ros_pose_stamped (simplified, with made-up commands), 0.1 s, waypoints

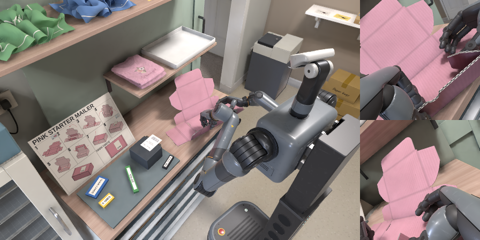R 513 -137 910, 3 94 -33, 100 -3 -1, 41, tips 17 18 123, 26 75 124, 6 75 125, -15 76 121. L 473 -3 899, 2 -1 -100, -99 13 -2, 0, tips 17 -23 123, 23 -36 119, 6 -39 120, -13 -47 121. Base. Camera -211 750 1933, 55 -44 -71, -62 -78 0
right_pose: {position: {x: 0.5130, y: -0.1371, z: 0.9099}, orientation: {x: -0.588, y: -0.567, z: -0.412, w: 0.405}}
right_gripper: {position: 0.0406}
right_thumb: {thumb_x: 0.0166, thumb_y: 0.0181, thumb_z: 0.1234}
right_index: {index_x: 0.0261, index_y: 0.0751, index_z: 0.1244}
right_middle: {middle_x: 0.0056, middle_y: 0.0752, middle_z: 0.1245}
right_ring: {ring_x: -0.0152, ring_y: 0.0757, ring_z: 0.1212}
left_pose: {position: {x: 0.4730, y: -0.0032, z: 0.8989}, orientation: {x: -0.658, y: 0.753, z: -0.012, w: 0.005}}
left_gripper: {position: 0.0000}
left_thumb: {thumb_x: 0.0172, thumb_y: -0.0232, thumb_z: 0.1232}
left_index: {index_x: 0.0226, index_y: -0.0364, index_z: 0.1191}
left_middle: {middle_x: 0.0056, middle_y: -0.0390, middle_z: 0.1197}
left_ring: {ring_x: -0.0126, ring_y: -0.0472, ring_z: 0.1211}
base: {forward: 0.0000, left: 0.0000, turn_left: 0.000}

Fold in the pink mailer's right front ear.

right_pose: {position: {x: 0.4989, y: -0.1090, z: 0.9096}, orientation: {x: -0.589, y: -0.565, z: -0.412, w: 0.404}}
right_gripper: {position: 0.0399}
right_thumb: {thumb_x: 0.0172, thumb_y: 0.0186, thumb_z: 0.1233}
right_index: {index_x: 0.0257, index_y: 0.0752, index_z: 0.1242}
right_middle: {middle_x: 0.0056, middle_y: 0.0749, middle_z: 0.1250}
right_ring: {ring_x: -0.0154, ring_y: 0.0756, ring_z: 0.1212}
left_pose: {position: {x: 0.4730, y: -0.0029, z: 0.8945}, orientation: {x: -0.659, y: 0.752, z: -0.011, w: 0.013}}
left_thumb: {thumb_x: 0.0194, thumb_y: -0.0470, thumb_z: 0.1152}
left_index: {index_x: 0.0217, index_y: -0.0283, index_z: 0.1145}
left_middle: {middle_x: 0.0056, middle_y: -0.0382, middle_z: 0.1190}
left_ring: {ring_x: -0.0127, ring_y: -0.0471, ring_z: 0.1211}
base: {forward: 0.0001, left: 0.0000, turn_left: 0.000}
